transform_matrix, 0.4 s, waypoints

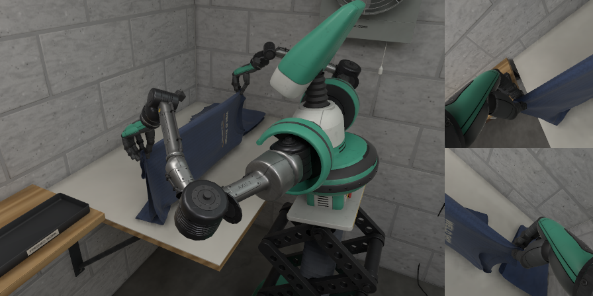R 477 -367 1060, 8 0 -100, 99 8 8, 0, tips 15 38 124, 22 52 126, 5 51 125, -12 47 121, -28 85 110. L 486 275 1056, 0 -4 -100, -100 0 0, 0, tips 15 -36 125, 21 -51 126, 6 -51 125, -13 -47 122, -28 -48 109. Base. Camera -142 978 1563, 41 -78 -47, -88 -47 1
right matrix: -0.077 0.994 0.076 0.477 0.997 0.077 0.004 -0.367 -0.002 0.076 -0.997 1.060; gripper: 0.000; thumb: 0.015 0.038 0.124; index: 0.022 0.052 0.126; middle: 0.005 0.051 0.125; ring: -0.012 0.047 0.121; little: -0.028 0.085 0.110
left matrix: -0.002 -1.000 -0.004 0.486 -0.999 0.003 -0.040 0.275 0.040 0.004 -0.999 1.056; gripper: 0.000; thumb: 0.015 -0.036 0.125; index: 0.021 -0.051 0.126; middle: 0.006 -0.051 0.125; ring: -0.013 -0.047 0.122; little: -0.028 -0.048 0.109
base: 0.000 0.000 0.000

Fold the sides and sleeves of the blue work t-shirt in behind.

right matrix: -0.078 0.993 0.091 0.511 0.997 0.078 0.004 -0.367 -0.004 0.091 -0.996 1.031; thumb: 0.020 0.076 0.102; index: 0.019 0.026 0.112; middle: 0.005 0.040 0.119; ring: -0.012 0.048 0.121
left matrix: 0.000 -1.000 0.021 0.516 -0.999 -0.001 -0.036 0.276 0.036 -0.021 -0.999 1.028; thumb: 0.021 -0.078 0.100; index: 0.018 -0.026 0.113; middle: 0.005 -0.039 0.118
